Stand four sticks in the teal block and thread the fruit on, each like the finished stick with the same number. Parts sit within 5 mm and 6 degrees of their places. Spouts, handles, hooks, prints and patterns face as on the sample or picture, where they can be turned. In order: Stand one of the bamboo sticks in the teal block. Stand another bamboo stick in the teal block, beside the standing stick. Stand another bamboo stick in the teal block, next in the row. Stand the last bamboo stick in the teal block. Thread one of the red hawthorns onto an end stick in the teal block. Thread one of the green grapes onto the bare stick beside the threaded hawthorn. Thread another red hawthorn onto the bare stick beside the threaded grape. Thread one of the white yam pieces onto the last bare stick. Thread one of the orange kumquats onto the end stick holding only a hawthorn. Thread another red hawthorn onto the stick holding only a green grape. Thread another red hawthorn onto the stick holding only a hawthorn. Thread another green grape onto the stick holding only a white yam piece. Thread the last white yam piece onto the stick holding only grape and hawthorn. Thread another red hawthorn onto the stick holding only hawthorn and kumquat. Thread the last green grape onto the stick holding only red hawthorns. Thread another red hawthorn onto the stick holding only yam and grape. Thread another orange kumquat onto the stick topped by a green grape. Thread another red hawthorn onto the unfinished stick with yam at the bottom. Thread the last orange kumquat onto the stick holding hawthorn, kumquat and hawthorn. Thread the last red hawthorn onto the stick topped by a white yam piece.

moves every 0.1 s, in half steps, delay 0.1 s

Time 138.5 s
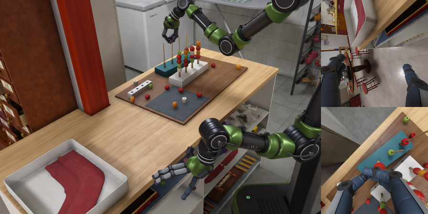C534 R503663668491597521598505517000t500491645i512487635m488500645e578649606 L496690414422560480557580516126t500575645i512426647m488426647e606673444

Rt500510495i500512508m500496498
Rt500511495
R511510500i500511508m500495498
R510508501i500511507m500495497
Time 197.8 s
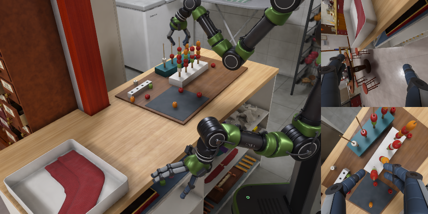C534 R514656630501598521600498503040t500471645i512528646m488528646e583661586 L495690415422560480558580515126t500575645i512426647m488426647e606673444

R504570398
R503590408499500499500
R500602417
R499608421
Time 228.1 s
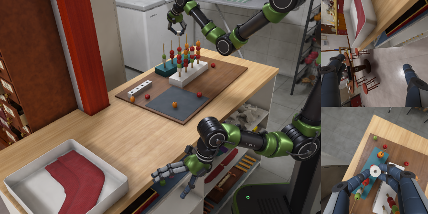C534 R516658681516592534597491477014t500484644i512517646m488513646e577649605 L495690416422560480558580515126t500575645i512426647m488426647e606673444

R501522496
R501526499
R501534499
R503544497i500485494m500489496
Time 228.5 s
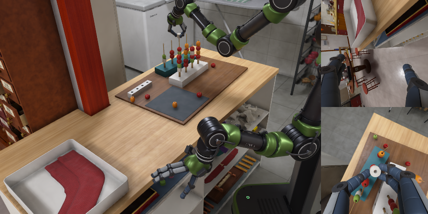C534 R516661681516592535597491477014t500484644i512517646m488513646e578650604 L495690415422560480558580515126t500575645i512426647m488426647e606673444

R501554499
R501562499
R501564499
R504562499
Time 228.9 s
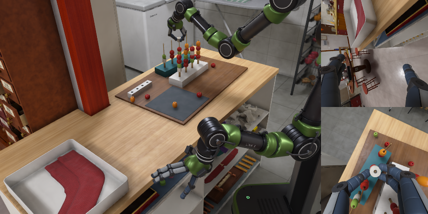C534 R516668681516592535597491477014t500484644i512517646m488513646e579652603 L495690415422560480558580515126t500575645i512426647m488426647e606673444

R504550499
R504540499
hold
hold
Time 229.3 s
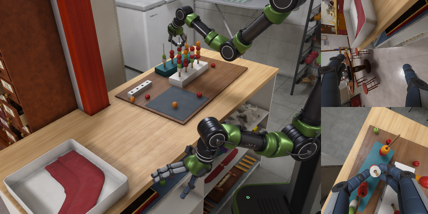C534 R516676681516592535597491477014t500484644i512517646m488513646e581654601 L495690415422560480558580515126t500575645i512426647m488426647e606673444

hold
R501506499t500511496i500489496m500492497
R501502499t500504499i500496499m500497499
R503500500t500499500i500501500m500501500
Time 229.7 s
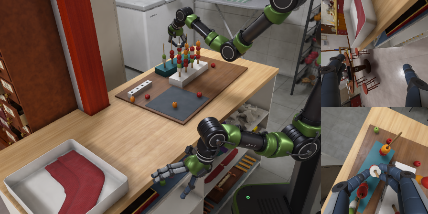C534 R516677681516592535597491477014t500483644i512517646m488513646e581654600 L495690415422560480558580515126t500575645i512426647m488426647e606673444

R503494500t500498500i500502500m500502500
R506480503t500497500i500503500m500503500
R511460506t500496500i500504500m500504500
R519426513497502503500t500489500i500510500m500513500
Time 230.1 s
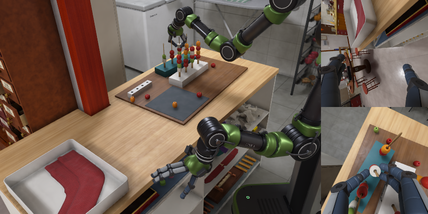C534 R516676681517592534597491477020t500481644i512520646m488516646e581654601 L495690416422560480558580515126t500575645i512426647m488426647e606673444

R526400517493502504500t500491501i500508500m500512501
R534386525489504506500
R541388535487506507500
R549418542487506507500
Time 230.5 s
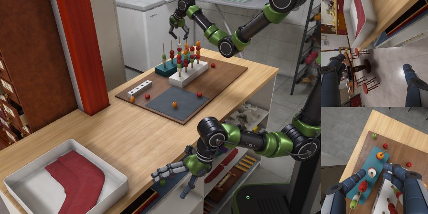C534 R520660684515594531597493476039t500471645i512528646m488528647e579648609 L495690415422560480558580515126t500575645i512426647m488426647e606673444

R553456549487506507500
R556510557485506507500
R557554564483508509500
R557592562480508512500
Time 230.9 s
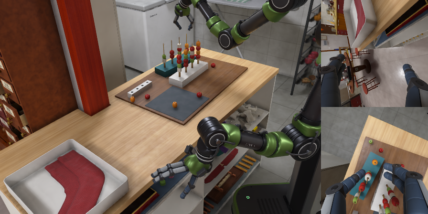C534 R528654693512597522596495473040t500471645i512528646m488528647e583644616 L495690416422560480558580515126t500575645i512426647m488426647e606673444

R556612552479510513500
R553624538479508513500
R550628529480508512500
R547628521482508510500
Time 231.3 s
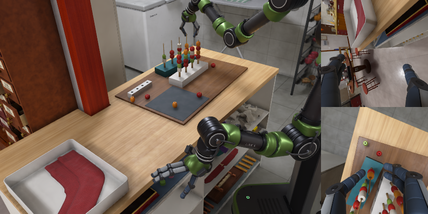C534 R536670701507599511595497469040t500471645i512528646m488528647e589645619 L495690416422560480558580515126t500575645i512426647m488426647e606673444

R544620518485508510500
R534600514489506509500
R527576510
R516544504497502503500
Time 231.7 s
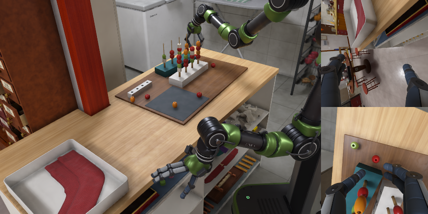C534 R543691704501600501594499466040t500471645i512528646m488528647e595647620 L495690416422560480558580515126t500575645i512426647m488426647e606673444

R510520501
R504504499
hold
hold
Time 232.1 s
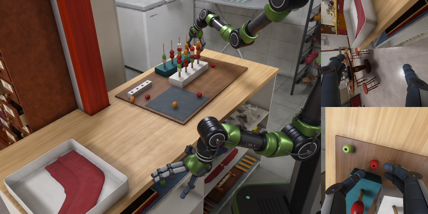C534 R545697705500600499594500465040t500471645i512528646m488528647e596647620 L495690416422560480558580515126t500575645i512426647m488426647e606673444

R500510497t500501500i500499500m500499500
R499524499t500507499i500496500m500495499
R499536499t500502500i500499500m500498500
R499540499501500501500t500507498i500495499m500494499
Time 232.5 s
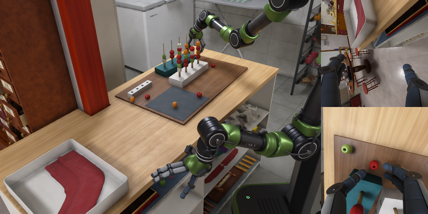C534 R544700705500600499594499465034t500475645i512526646m488526646e596647620 L495690416422560480558580515126t500575645i512426647m488426647e606673444

R500534500t500499500i500499500m500499500
R501526499
R501514499
Rt500499501
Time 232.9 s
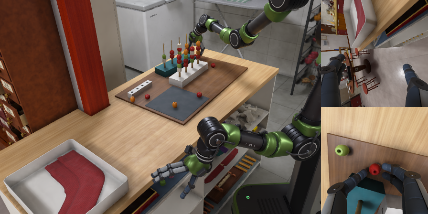C534 R544706705500600500594500465033t500474645i512525646m488524646e596647620 L495690416422560480558580515126t500575645i512426647m488426647e606673444

R503500497
hold
hold
Rt500504500i500497500m500497500
Rt500505500i500496500m500496500
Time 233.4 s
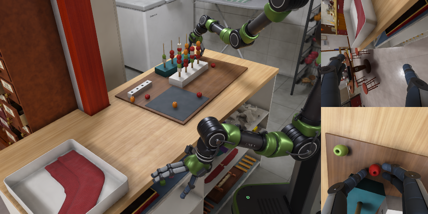C534 R544706705500600500594500465032t500475646i512525646m488524646e596647620 L495690416422560480558580515126t500575645i512426647m488426647e606673444

Rt500505500i500496500
Rt500505500i500496500m500496500
Rt500505500i500496500m500496500
Rt500505500i500496501m500496501
